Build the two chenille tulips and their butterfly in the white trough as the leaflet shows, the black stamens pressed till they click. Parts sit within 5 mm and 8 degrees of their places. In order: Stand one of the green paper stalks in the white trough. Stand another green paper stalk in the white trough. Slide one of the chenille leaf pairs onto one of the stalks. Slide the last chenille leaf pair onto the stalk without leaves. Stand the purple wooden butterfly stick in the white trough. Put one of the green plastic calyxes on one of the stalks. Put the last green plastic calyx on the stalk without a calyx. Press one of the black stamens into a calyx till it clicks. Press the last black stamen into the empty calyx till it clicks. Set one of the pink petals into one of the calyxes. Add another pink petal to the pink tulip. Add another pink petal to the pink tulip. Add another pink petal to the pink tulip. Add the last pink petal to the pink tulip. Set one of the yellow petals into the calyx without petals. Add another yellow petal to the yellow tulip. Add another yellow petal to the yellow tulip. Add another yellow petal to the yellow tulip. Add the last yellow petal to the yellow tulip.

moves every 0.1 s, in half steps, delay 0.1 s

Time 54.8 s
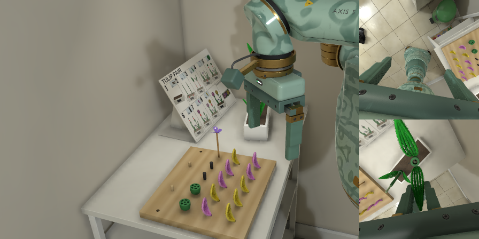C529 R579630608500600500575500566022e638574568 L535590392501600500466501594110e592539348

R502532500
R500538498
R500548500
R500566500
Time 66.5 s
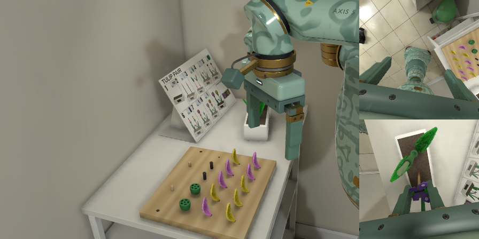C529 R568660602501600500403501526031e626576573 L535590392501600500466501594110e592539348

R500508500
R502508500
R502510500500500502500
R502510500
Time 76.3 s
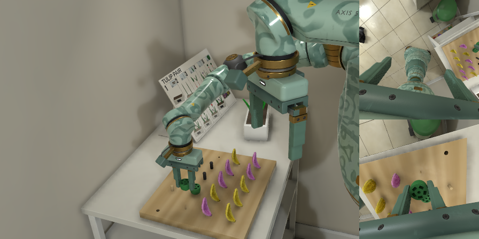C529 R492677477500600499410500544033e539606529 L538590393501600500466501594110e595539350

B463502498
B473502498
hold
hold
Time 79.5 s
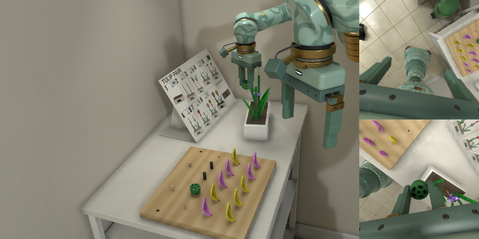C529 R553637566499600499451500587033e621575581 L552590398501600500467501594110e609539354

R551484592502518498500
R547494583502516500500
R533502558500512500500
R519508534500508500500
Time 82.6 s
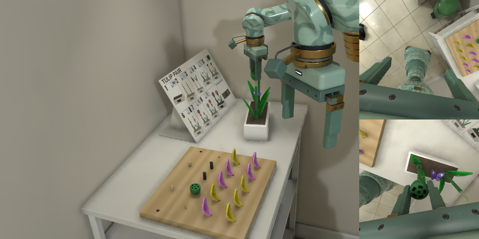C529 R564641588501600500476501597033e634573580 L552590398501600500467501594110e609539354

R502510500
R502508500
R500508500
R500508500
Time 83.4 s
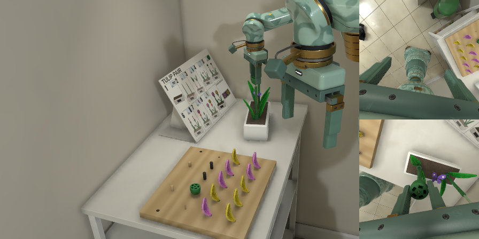C529 R564645588501600500476501597033e633574580 L552590398501600500467501594110e609539354

R500508498
R500508500
R500506500
hold
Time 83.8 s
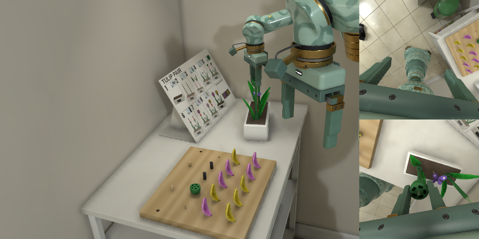C529 R564647588501600499476501597033e633575581 L552590398501600500467501594110e609539354

hold
hold
R502502500500500500515
hold
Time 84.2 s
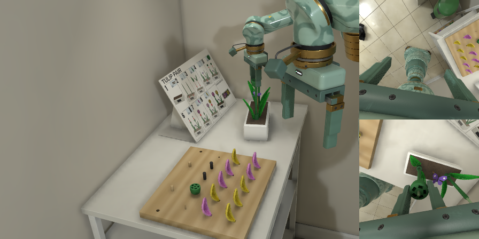C529 R564647588501600499476501597036e633575581 L552590398501600500467501594110e609539354

R500500500
hold
hold
hold
R500478498
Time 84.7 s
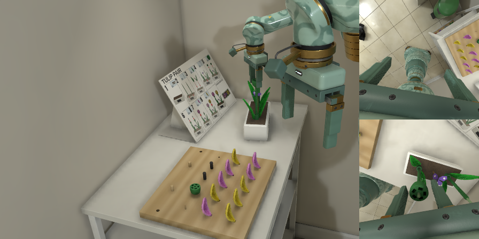C529 R564648588501600499476501597048e633575581 L552590398501600500467501594110e609539354

R495456491
R481444470500502500500e490492500
R462446447500504500500e471500503
R448468426500504500500
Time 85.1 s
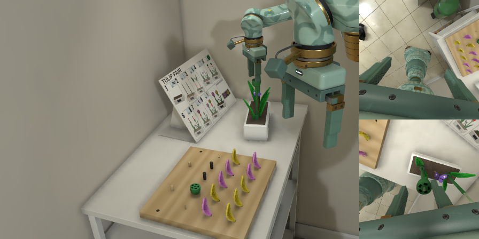C529 R561638584501600500477500597048e632573580 L552590398501600499467501594110e609539354

R441494415500504500500
R440512413500504500500
R440522413500504500500
R439528415500504500500
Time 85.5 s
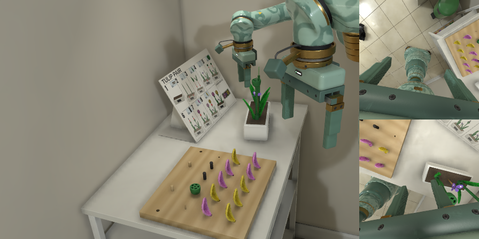C529 R548638566501600500480500598048e620575581 L552590398501600499467501594110e609539354

R441532415500504502500
R441536417500506502500
R443538419
R443542417500504502500
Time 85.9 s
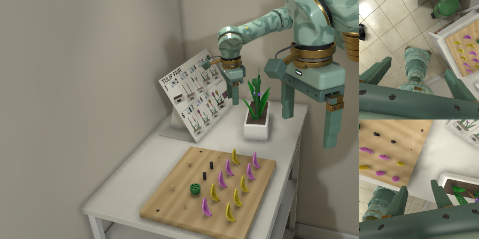C529 R535645547501600500483500599048e601581579 L552590398501600499467501594110e609539354

R445544420500504502500
R445544420500504502500
R444546422502504502500
R446548422502504502500e428532447
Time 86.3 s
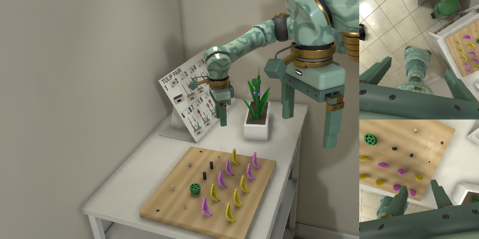C529 R523655529501600500487500599048e583588571 L552590398501600499467501594110e609539354

R448550422500504502500e431530442
R448550424500504502500
R448554426500504502500
R448556426
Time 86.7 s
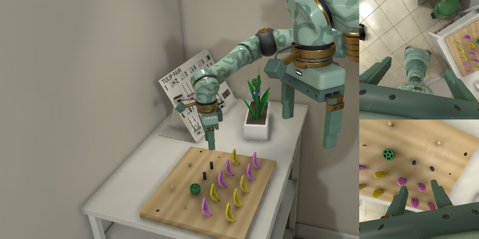C529 R511667512501600500490500599048e568596557 L552590398501600499467501594110e609539354

R451558429500502502500
R454558433500504502500
R461554445
R472544463500502502500
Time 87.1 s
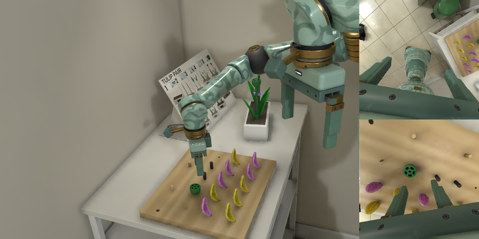C529 R501680497501600500492500600048e557604540 L552590398501600499467501594110e609539354

R485532481
R495516495
R498504500
hold
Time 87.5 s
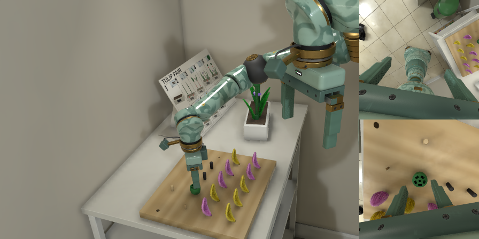C529 R498686493501600500493501600048e554609531 L552590398501600499467501594110e609539354

hold
R500514502
R497528504500500502500
R497536504499500504500
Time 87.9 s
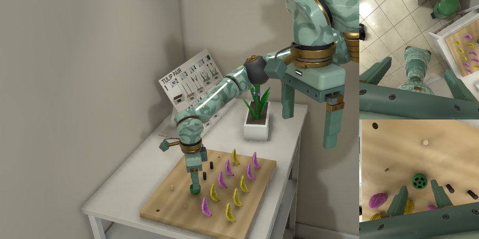C529 R497688493500600500493501600048e554610531 L552590398501600500467501594110e609539354

R498538502
R500530500
R502518500
R500508500
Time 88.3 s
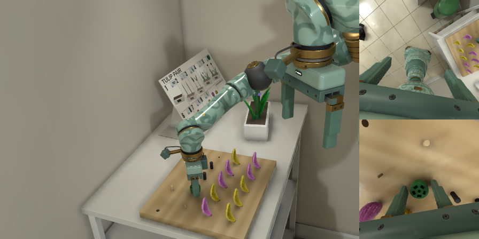C529 R497695493499600499493501600048e555614528 L552590398501600500467501594110e609539354

hold
hold
R502498502502500500482
hold
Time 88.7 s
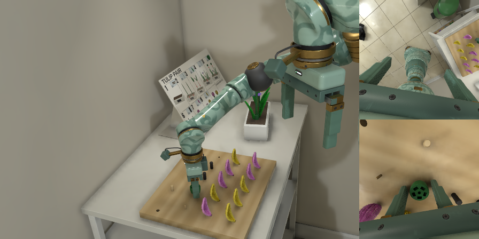C529 R497696493499600499493501600047e555614528 L552590398501600500467501594110e609539354

R500498500
hold
R500498500500500500496
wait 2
R502476500
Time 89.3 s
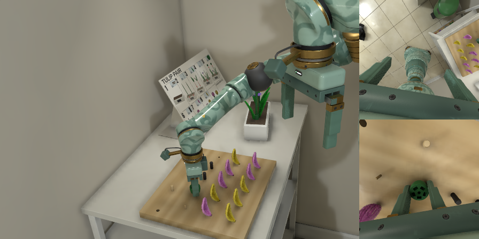C529 R496696494499600500493500600033e555614527 L552590398501600500467501594110e609539354

R504450503
R511430518500504500500
R522420538498508500500
R537422559498510500500
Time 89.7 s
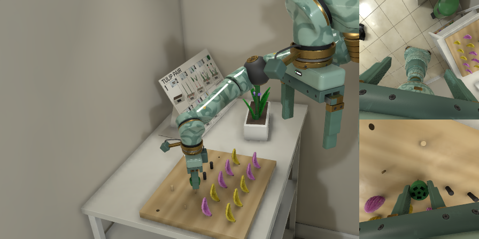C529 R498687495498600500494500600033e555609533 L552590398501600500467501594110e609539354

R546430575500512498500
R551438582500514498500
R551442584500516498500
R552446586500516498500
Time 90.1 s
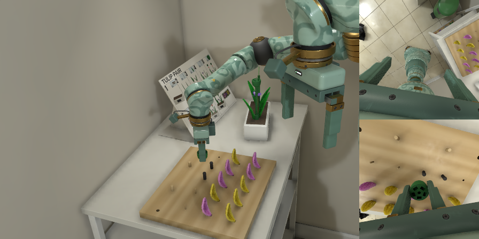C529 R507671510497600500503500600033e564600552 L552590398501600500467501594110e609539354

R554448586500516498500
R556450589498516498500
R556452589498514498500
R556454589500514498500
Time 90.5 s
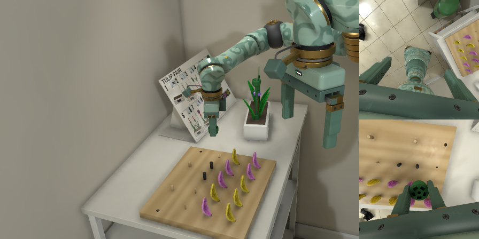C529 R518660528498600500515500599033e578591567 L552590398501600500467501594110e609539354

R556456589500516498500
R556456591500516498500
R555458593500516498500
R558460591500516498500
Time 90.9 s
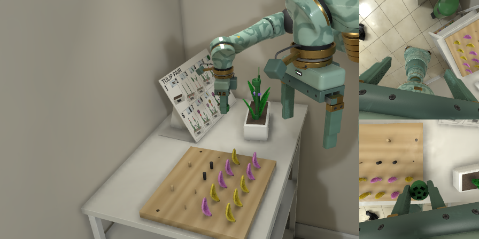C529 R530650548498600500526500597033e596583577 L552590398501600500467501594110e609539354

R558460591500516498500
R558462591500516498500e575474511
R558464591500516500500e574478506
R558466591500516500500e566480503
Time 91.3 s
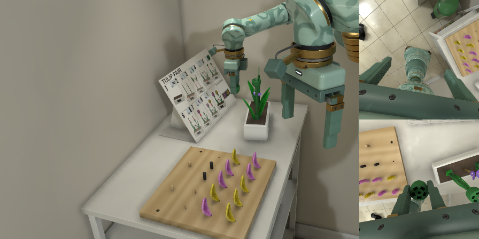C529 R542641568499600500538500593033e613576581 L552590398501600500467501594110e609539354

R557468593500518498500e559480500
R559472593500518498500e551482496
R558474591500516500500e545484495
R557478593500516500500e539486494
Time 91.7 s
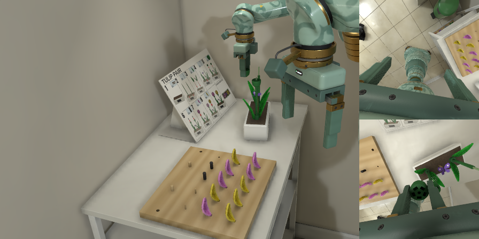C529 R555634588499600500549500587033e626572581 L552590398501600500467501594110e609539354

R559486593500516498500e529488495
R556500589500516498500e519498497
R548512577502514500500
R532520550502508500500
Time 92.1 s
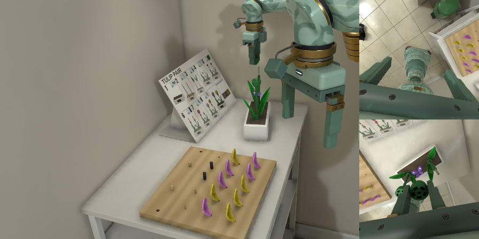C529 R568631608499600499560501580033e633570580 L552590398501600500467501594110e609539354

R516522523502504498500
R505516509
R501508504
hold
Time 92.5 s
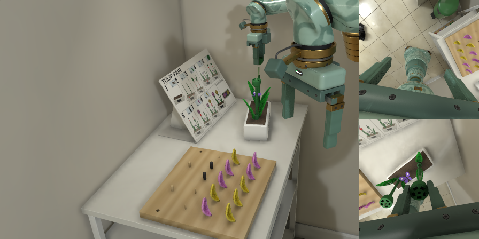C529 R572636616500600500563500578033e634571580 L552590398501600500467501594110e609539354

hold
R500500498
hold
hold
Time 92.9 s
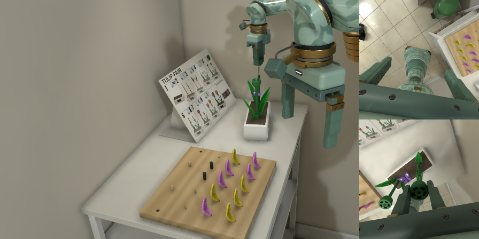C529 R572636616500600501563500578033e634571580 L552590398501600499467501594110e609539354

hold
R500500502
R499500506
R499500508
R499502508
R499502508
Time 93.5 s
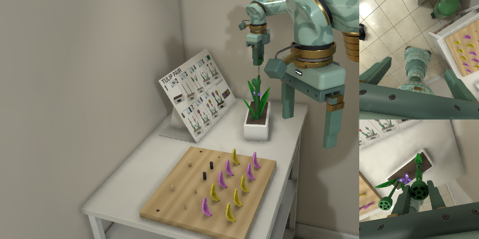C529 R572636617500600500563500578033e633572580 L552590398501600499467501594110e609539354

R498502510500502500500
R496502510
R497500508
R499502506
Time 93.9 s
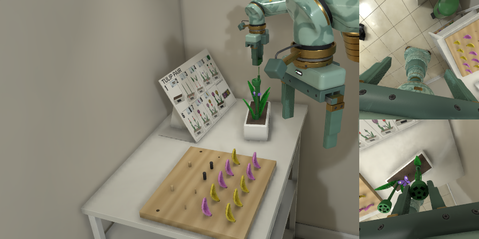C529 R571637619500600500564500577033e631572580 L552590398501600500467501594110e609539354

R502504500
R505506497
R505508497
R502508498
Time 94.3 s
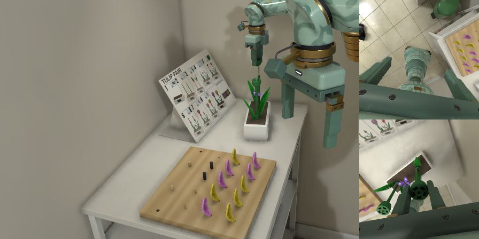C529 R571638620500600501564500577033e631573580 L552590398501600500467501594110e609539354

R500508500
R498508502
R500508500
R500510500
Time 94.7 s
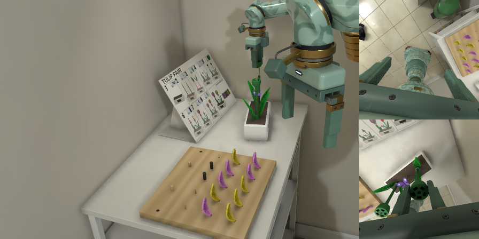C529 R571640620500600500564500577033e630573581 L552590398501600500467501594110e609539354

R500498500
hold
hold
R502500498
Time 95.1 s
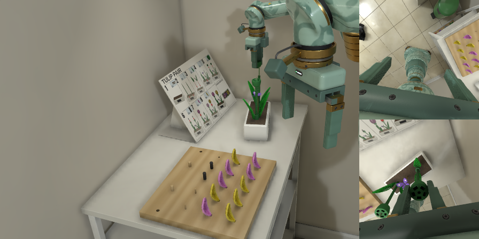C529 R571640620500600501564500577033e630573581 L552590398501600500467501594110e609539354

hold
hold
hold
R500504500
